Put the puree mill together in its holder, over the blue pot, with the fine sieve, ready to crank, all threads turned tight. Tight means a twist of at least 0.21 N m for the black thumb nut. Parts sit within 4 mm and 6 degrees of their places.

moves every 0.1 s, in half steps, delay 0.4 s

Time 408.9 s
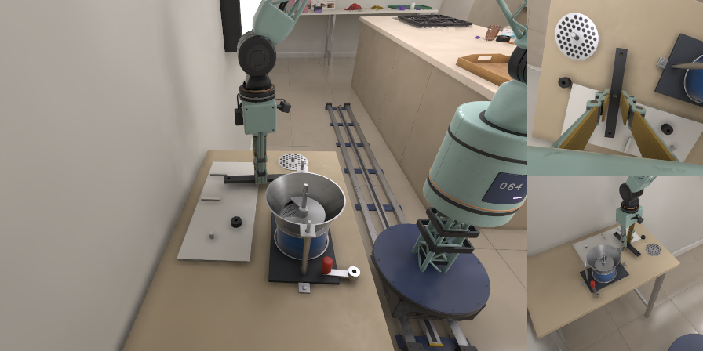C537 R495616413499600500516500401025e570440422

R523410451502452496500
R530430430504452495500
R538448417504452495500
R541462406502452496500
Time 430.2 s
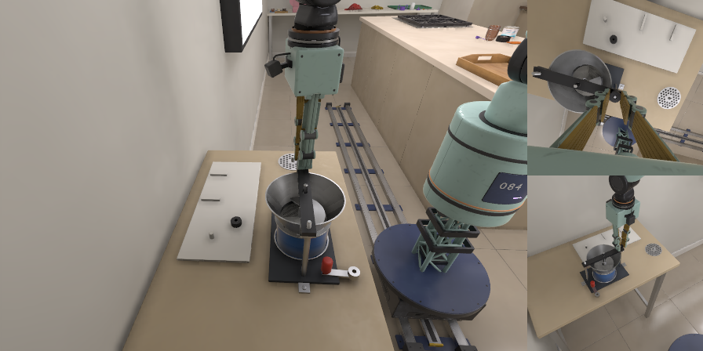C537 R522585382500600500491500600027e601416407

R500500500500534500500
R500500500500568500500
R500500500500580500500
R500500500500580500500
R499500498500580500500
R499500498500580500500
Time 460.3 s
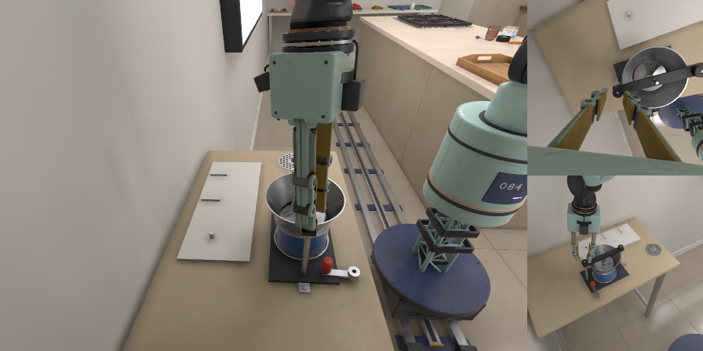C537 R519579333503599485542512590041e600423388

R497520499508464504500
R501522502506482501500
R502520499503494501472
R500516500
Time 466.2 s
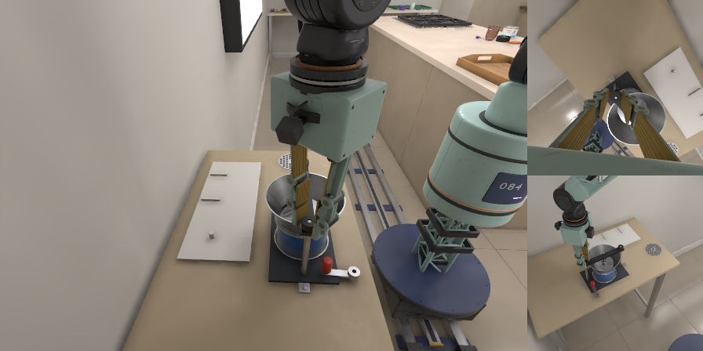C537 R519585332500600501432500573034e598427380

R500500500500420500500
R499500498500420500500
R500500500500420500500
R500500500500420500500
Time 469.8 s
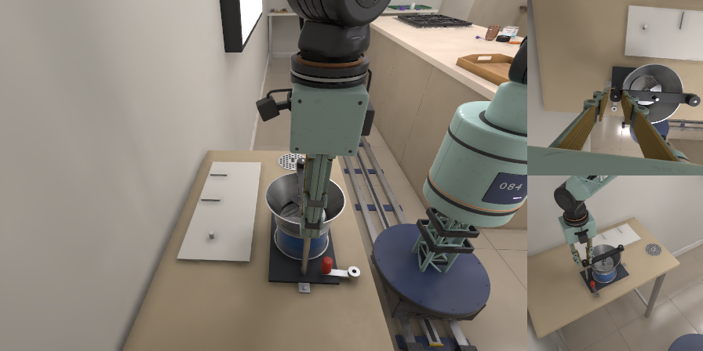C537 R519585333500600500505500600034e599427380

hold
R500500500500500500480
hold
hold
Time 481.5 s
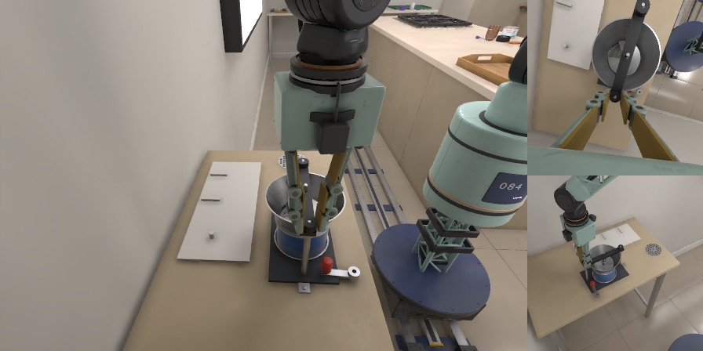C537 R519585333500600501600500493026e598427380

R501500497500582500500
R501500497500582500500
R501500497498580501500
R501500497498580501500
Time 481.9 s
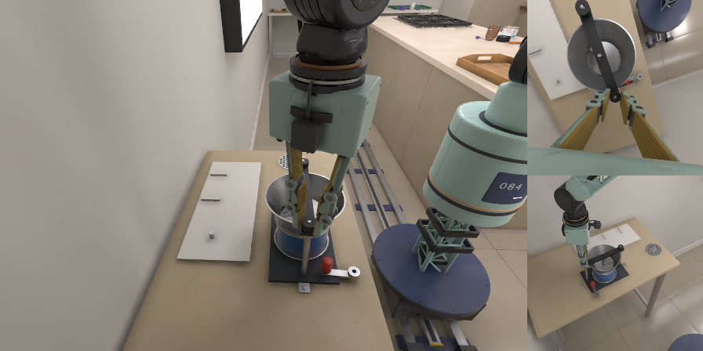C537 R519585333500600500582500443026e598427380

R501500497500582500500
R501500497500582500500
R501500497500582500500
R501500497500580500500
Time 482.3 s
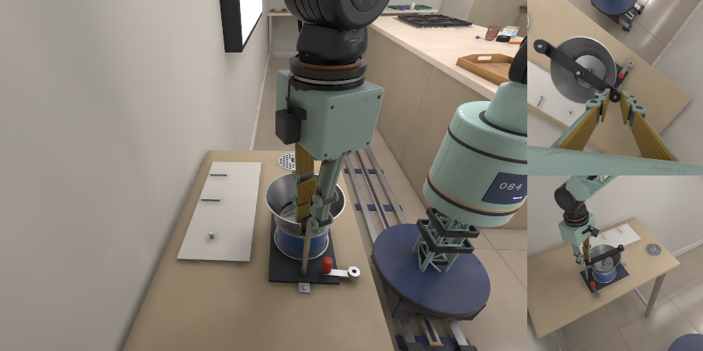C537 R519585333500600500526500403026e598427380

R501500497500580500500
R501500497500582500500
R501500497500582500500
R501500497500580500500
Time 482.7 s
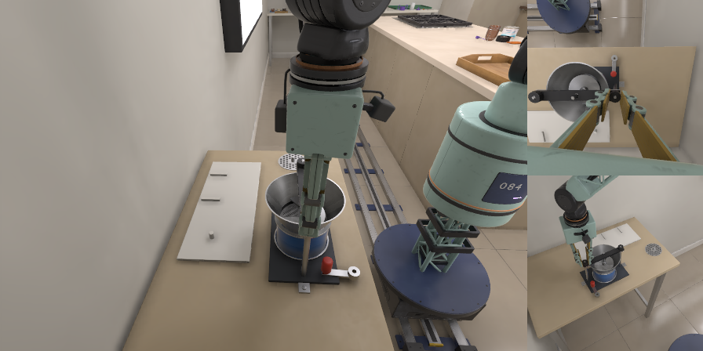C537 R519585333500600500472500404026e598427380

R501500497500580500500
R501500497498582501500
R501500497498582501500
R501500497498582501500
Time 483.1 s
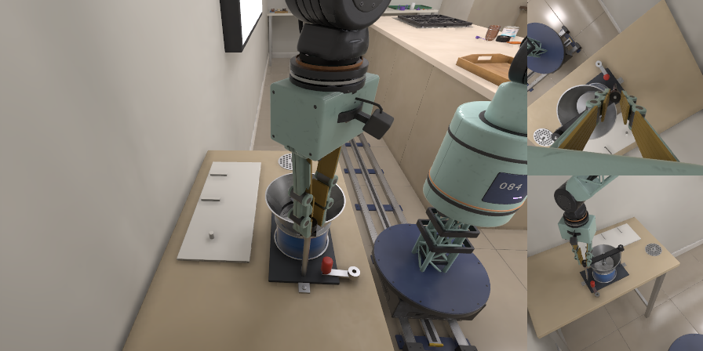C537 R519586333500600501417500444026e598427380

R501500497498582501500
R501500497498580501500
R501500497498580501500
R501500497498582501500
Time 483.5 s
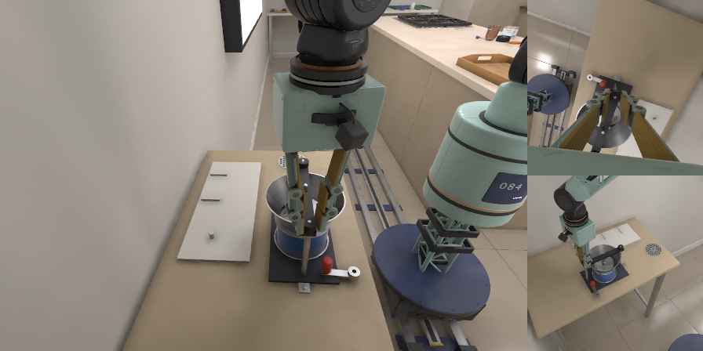C537 R519586333500600501400500495026e598427380

R501500497498572501510
R501500497500540500507
R501500497500512500500
hold
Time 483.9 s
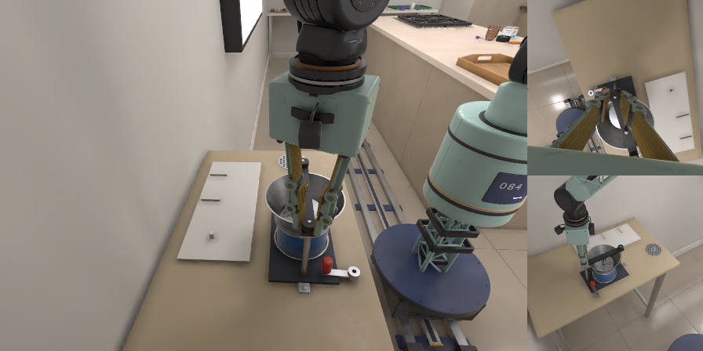C537 R519586333500600500420500560026e598427380

R501498502500490500500
R500500500500460500500
R500500500500432500500
R500500500500422500500
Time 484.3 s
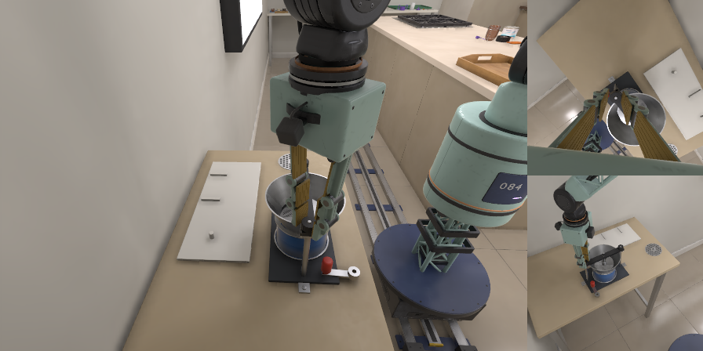C537 R519586332500600500432500573034e598427380

R500500500500422500500
R500500500500422500500
R500500500500422500500
R500500500500422500500
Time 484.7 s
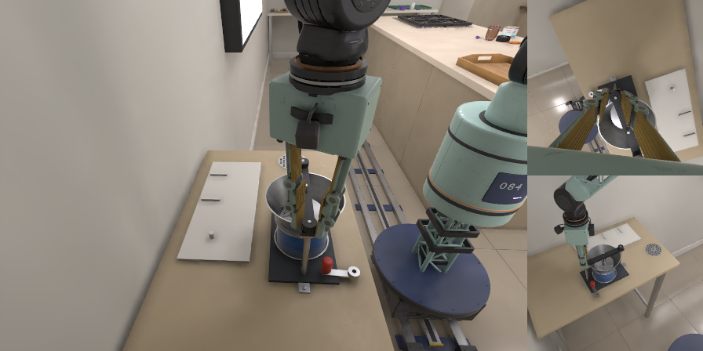C537 R519586333500600500410500544034e598427380

R500500500500422500500
R500500500500422500500
R500500500500420500500
R500500500500422500500
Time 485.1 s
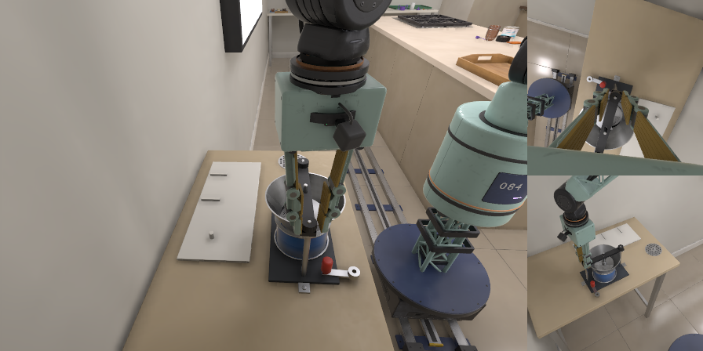C537 R519586333500600500403500478034e598427380

R500500500500422500500
R500500500500422500500
R500500500500422500500
R500500500500422500500
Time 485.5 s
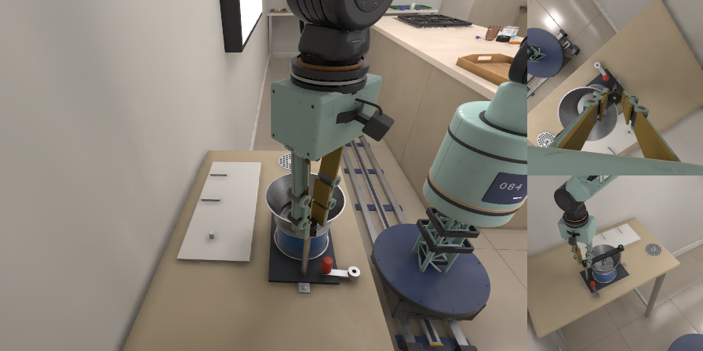C537 R519586333500600500428500431034e598427380

R500500500500422500500
R500500500502422499500
R500500500502422499500
R500500500500422500500
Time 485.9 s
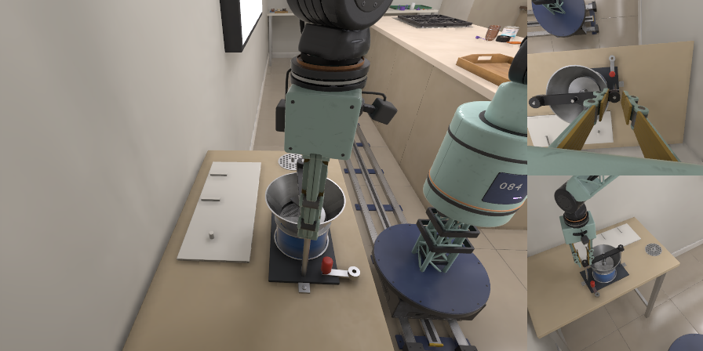C537 R519585333500600500488500401034e599427380

R500500500500422500500
R500500500500422500500
R500500500500422500500
R498500501500422500500
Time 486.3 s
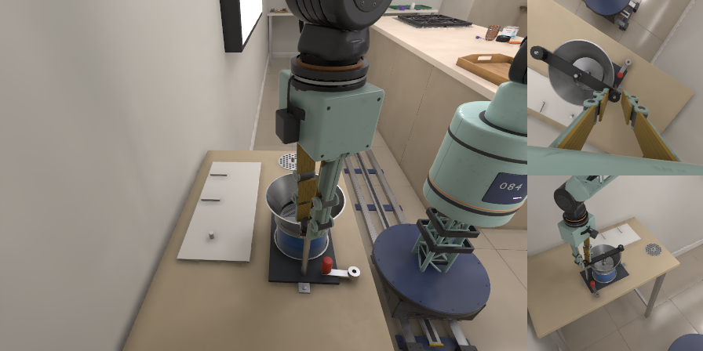C537 R519586333500600500540500408034e598427380

R500500500500420500500
R500502500500422500500
R500500500500432500500
R500498500500462500500
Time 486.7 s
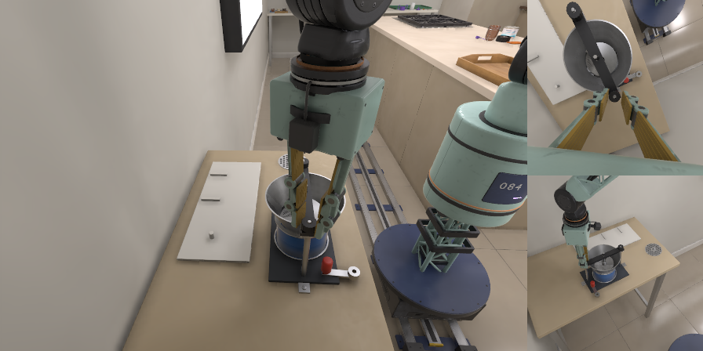C537 R519585333500600500585500448034e598427380

hold
R500500500
R500502500500502500480
hold
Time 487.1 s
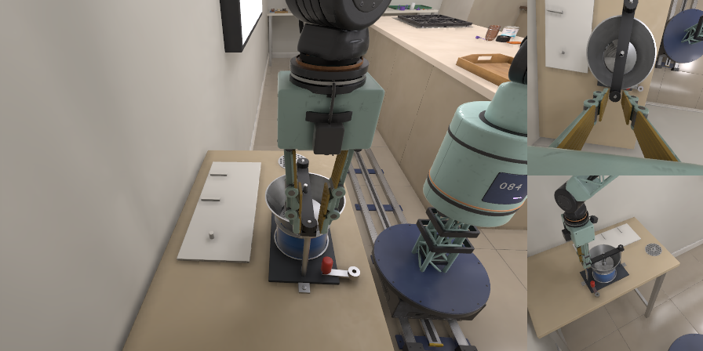C537 R519586333500600500600500500034e598427380

R500500500500500500500
hold
hold
hold
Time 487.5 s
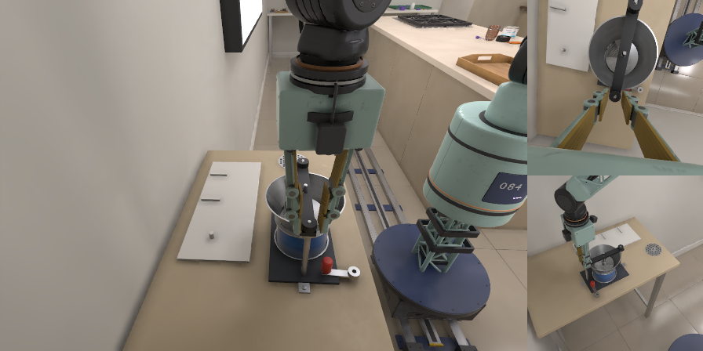C537 R519586333500600500600500501032e598427380

R500498500500510500500
R500500500500540500500
R500500500500568500500
R502500499500578500500
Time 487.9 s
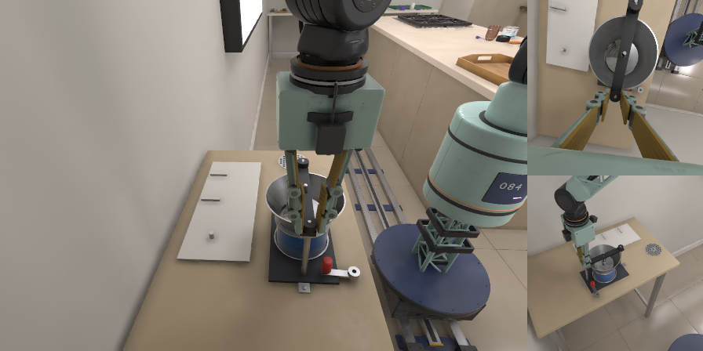C537 R519586333500600500600500501026e598427380

R502500499500578500500
R502500499500578500500
R502500499500580500500
R502500499500580500500
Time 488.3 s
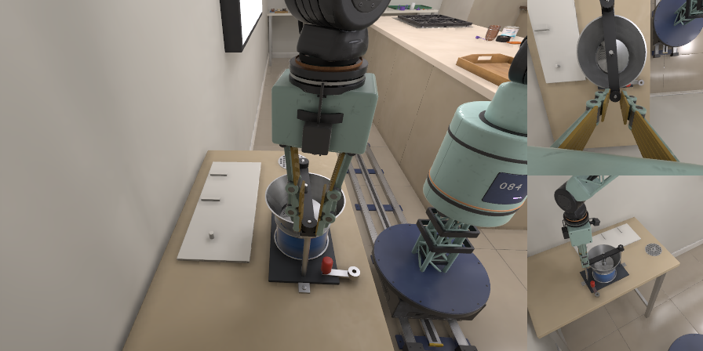C537 R519586333500600500591500458026e598427380

R502500499500580500500
R502500499500580500500
R502500499500580500500
R503500498500580500500
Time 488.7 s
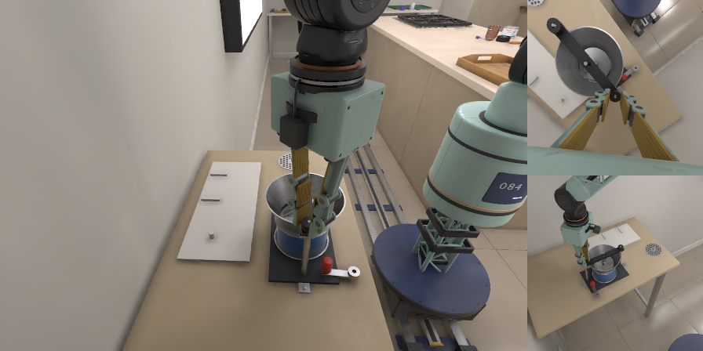C537 R519586333500600500551500414026e598427380

R503500498500580500500
R503500498500580500500
R503500498499580498500
R501500497499580498500
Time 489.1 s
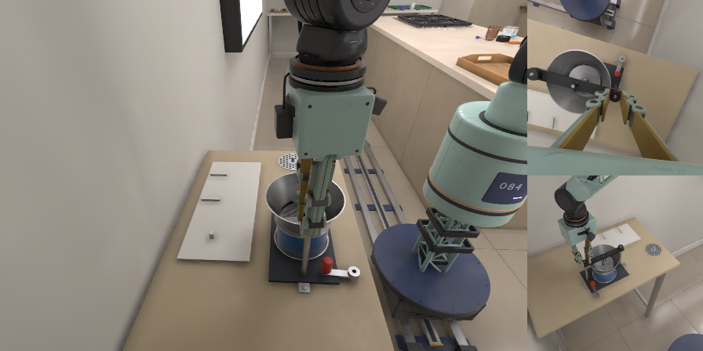C537 R519586333500600500500500400026e598427380

R497500499498580501500
R497500499498580501500
R499500498498580501500
R499500498500582500500
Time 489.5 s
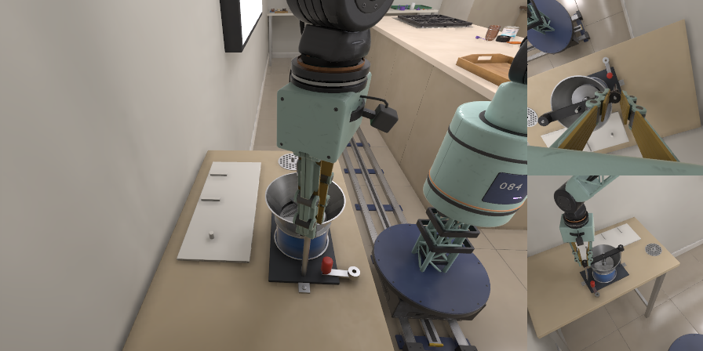C537 R520586333500600501437501423026e598427380

R500500500500582500500
R500500500500582500500
R500500500500566500500
R500500500500538500500
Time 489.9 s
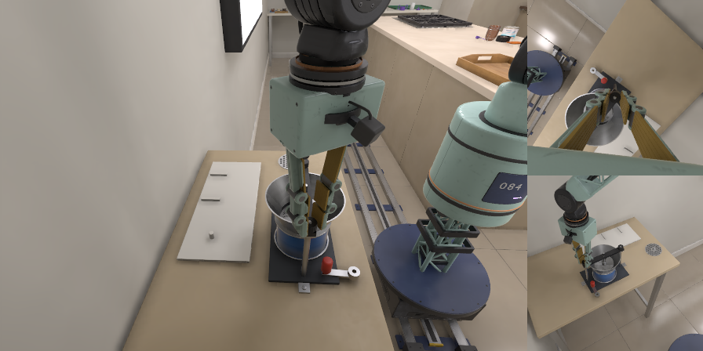C537 R519586333500600500406500465027e598427380

R500500500500518500500
hold
hold
R503500501500534500500
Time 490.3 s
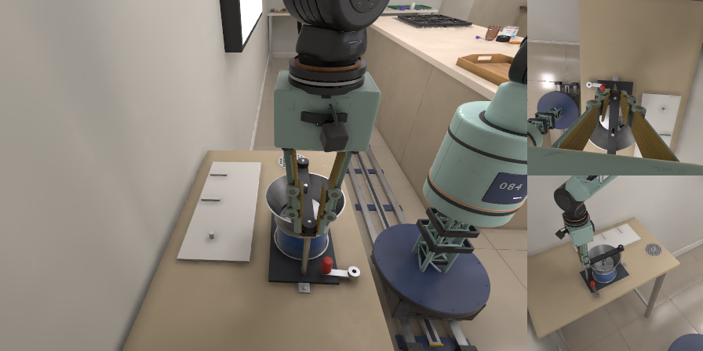C537 R519586333500600500402500517026e598427380

R501500502500564500500
R503500501500574500500
R502500499500570500500
R502500499500550500500
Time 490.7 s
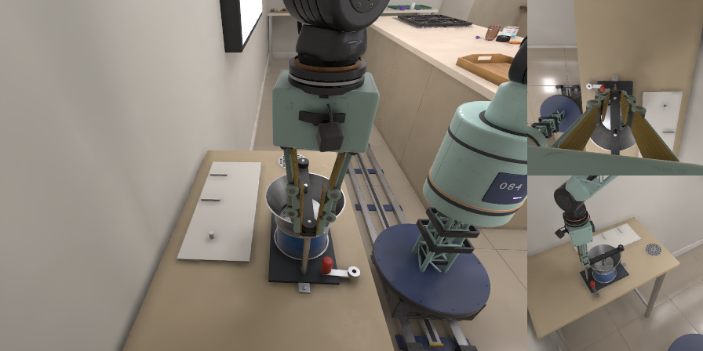C537 R519586333500600500403500523026e598427380

R502500499500528500500
hold
hold
hold
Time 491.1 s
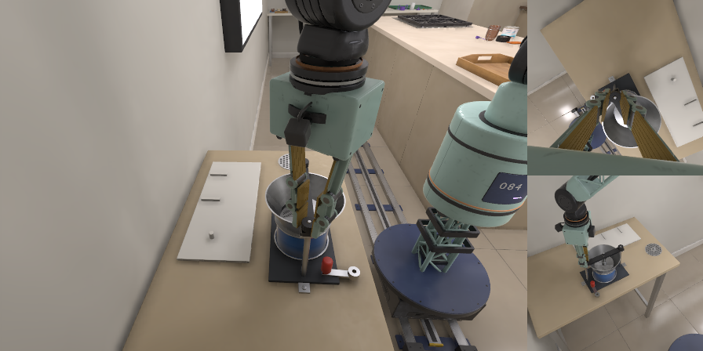C537 R519586333500600500428500570026e598427380

R502500499500504500520
hold
hold
hold
hold
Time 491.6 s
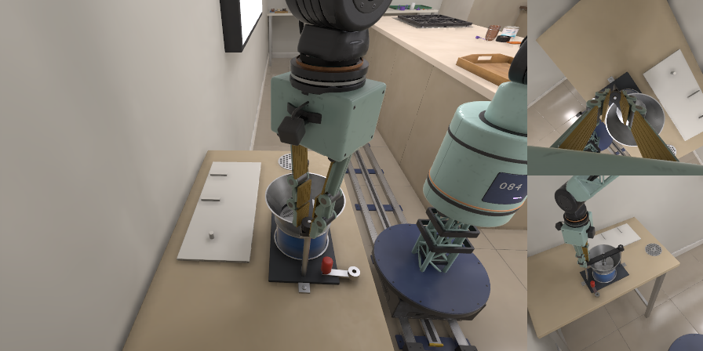C537 R519586333499600500432499573025e598427380

hold
R500492500
R500478500
R501460509500484500496
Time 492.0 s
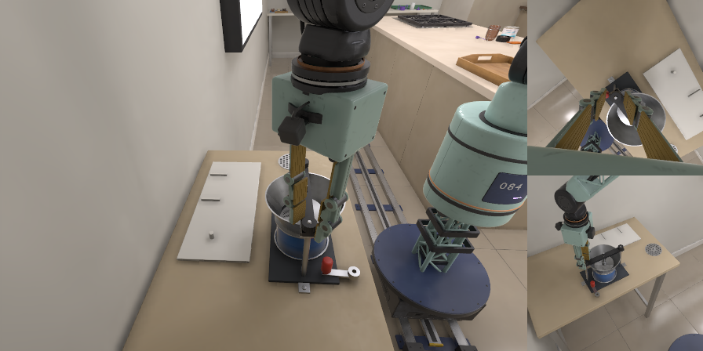C537 R519586333499600500432500574046e599427380

R503448522502456499500
R502448539501436497500
R503464555499430498500
R502482568500430500500
R504490572502430499500
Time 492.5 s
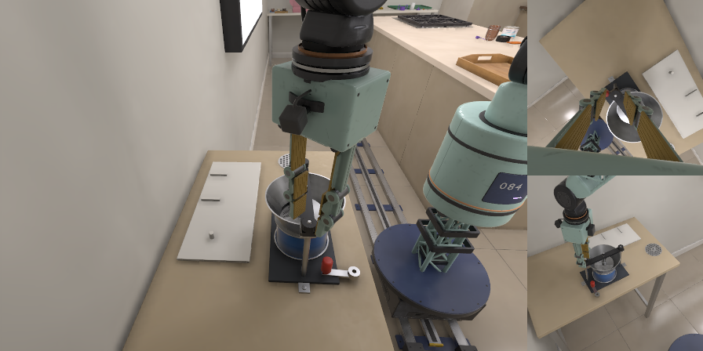C537 R519581333499600500429499570046e601425381

R504494572502430499500
R504498572502430499500
R504498572503432498500
R503500570504432499500
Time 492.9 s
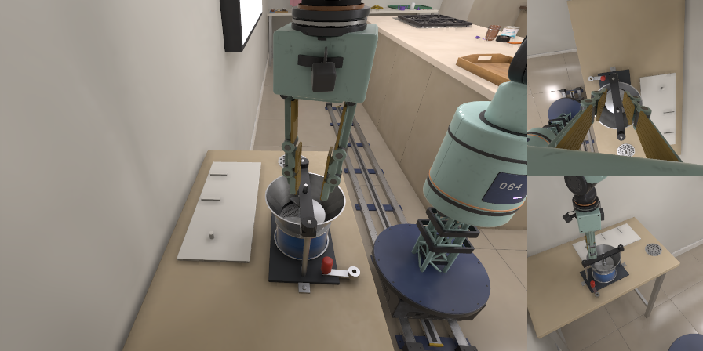C537 R520573347499600499402499519042e605417392

R504502572503430501500
R504508572503430501500
R504520567503430498500
R504530557503432498500
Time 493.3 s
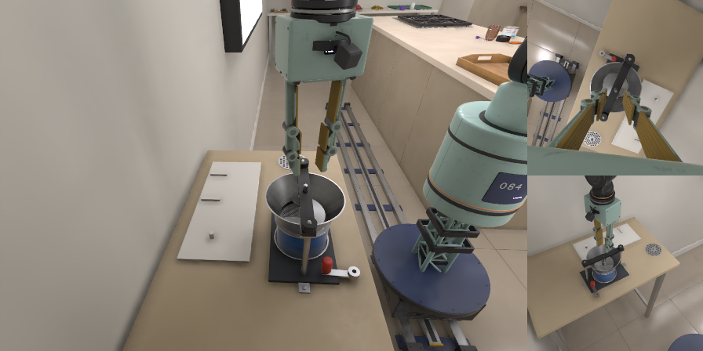C537 R521572360500600499404499472042e607415399

R502542539503444501500
R501548519503460501500
R502544506503480501500
R501530502503494501472
